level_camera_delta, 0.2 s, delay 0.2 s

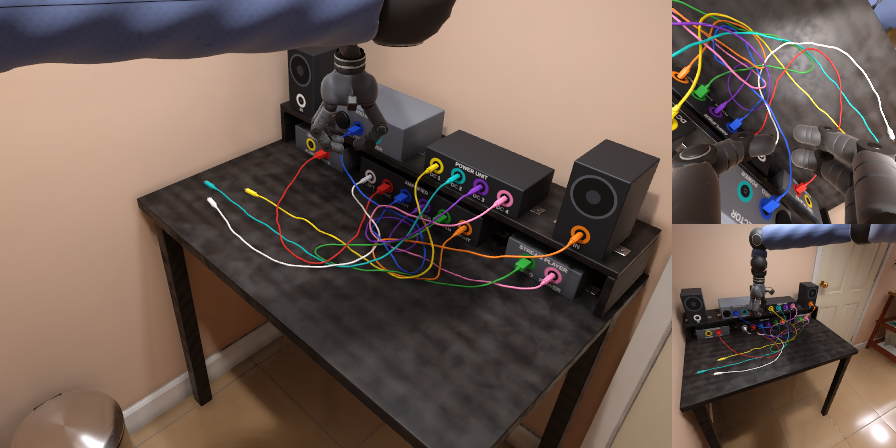R 32 583 1051, 1 100 4, -100 1 1, 18, tips 0 -21 159, 15 20 160, -15 20 160. Base. Camera 775, 1 60 80, 100 -1 0

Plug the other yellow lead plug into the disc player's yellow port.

R421511537501467501500t500500500i500500500m500500500 B500500500
